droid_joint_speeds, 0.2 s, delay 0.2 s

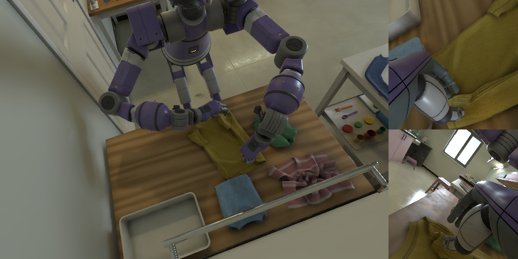R joints 81 50 -68 115 117 -47 -64, 375 -2 59, -9 46 -88, -16 87 47, 25, tips 15 27 124, 21 66 126, 4 67 125, -13 67 122. L joints 116 21 -89 65 94 -71 -34, 601 57 57, -7 32 -95, -22 92 32, 24, tips 15 -27 124, 21 -67 125, 4 -66 125, -13 -67 121. Torso joints 330. Base. Camera 888 -188 872, -50 6 -86, 31 94 -11

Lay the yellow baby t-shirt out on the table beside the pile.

[0.27, 0.35, 0.08, 0.16, -0.13, -0.25, 0.44, 0.73, 0.000, -0.005, 0.000, 0.000, 0.005, -0.001, 0.000, 0.000, 0.000, 0.000, 0.007, 0.000, -0.01, 0.29, 0.16, 0.48, 0.08, 0.09, 0.13, 0.72, 0.001, 0.006, 0.000, 0.001, -0.005, 0.000, 0.000, -0.009, 0.000, 0.000, -0.006, 0.000, 0.000, 0.000, 0.000, 0.00]
